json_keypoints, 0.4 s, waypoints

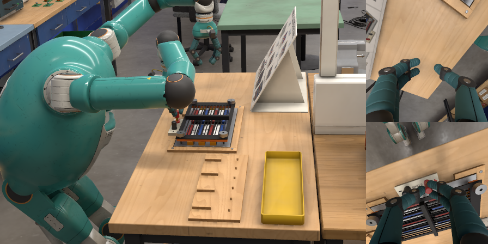R 362 -5 52, 4 6 -100, 33 94 7, 4, tips 0 -11 145, 12 9 146, -12 11 146. L 448 295 126, -1 0 -100, -93 -36 1, 28, tips 0 23 145, 12 -22 146, -12 -23 147. Base. Camera 575 -1830 779, -10 92 -39, 100 8 -6
{"right": {"points": [356.9, -11.7, 171.4, 357.6, -15.7, 50.8, 365.5, 6.6, 52.5], "thumb": [0.0, -11.0, 144.8], "index": [11.5, 8.6, 145.9], "middle": [-11.5, 10.9, 146.4]}, "left": {"points": [449.5, 294.1, 246.1, 426.0, 285.9, 126.3, 470.9, 303.2, 126.0], "thumb": [0.0, 23.0, 145.1], "index": [11.5, -21.8, 146.1], "middle": [-11.5, -22.6, 146.8]}, "base": [0.0, 0.0, 0.000]}

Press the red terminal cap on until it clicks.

{"right": {"points": [358.6, -12.1, 163.8, 358.3, -14.0, 43.4, 365.0, 4.8, 44.7], "thumb": [0.0, 2.6, 138.2], "index": [11.5, -1.3, 141.4], "middle": [-11.5, -1.6, 141.2]}, "left": {"points": [449.4, 293.8, 245.5, 426.1, 285.7, 125.7, 470.7, 302.8, 125.4], "thumb": [0.0, 23.1, 145.0], "index": [11.5, -21.9, 146.1], "middle": [-11.5, -22.5, 146.9]}, "base": [0.1, 0.0, 0.000]}
